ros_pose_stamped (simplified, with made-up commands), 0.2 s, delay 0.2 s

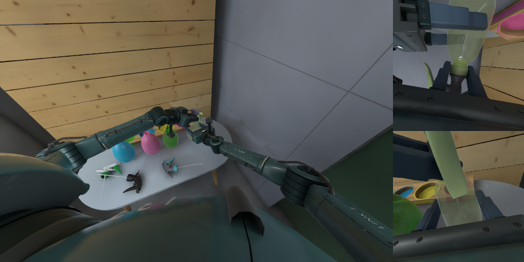R 598 168 76, 65 70 -30, 73 -69 -1, 68. L 598 167 147, 73 -46 -51, 53 85 -1, 32. Base. Camera 107 21 582, 67 18 -72, 26 -97 0
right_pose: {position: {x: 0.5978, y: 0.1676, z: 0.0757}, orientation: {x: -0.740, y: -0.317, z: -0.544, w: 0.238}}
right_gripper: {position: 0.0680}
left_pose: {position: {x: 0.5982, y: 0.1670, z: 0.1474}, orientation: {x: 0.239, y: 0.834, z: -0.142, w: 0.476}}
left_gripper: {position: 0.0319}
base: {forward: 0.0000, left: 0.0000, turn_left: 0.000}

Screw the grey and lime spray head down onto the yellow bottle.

right_pose: {position: {x: 0.5978, y: 0.1675, z: 0.0760}, orientation: {x: -0.740, y: -0.317, z: -0.544, w: 0.237}}
right_gripper: {position: 0.0634}
left_pose: {position: {x: 0.5981, y: 0.1675, z: 0.1473}, orientation: {x: 0.239, y: 0.835, z: -0.141, w: 0.476}}
left_gripper: {position: 0.0502}
base: {forward: -0.0002, left: -0.0001, turn_left: 0.000}
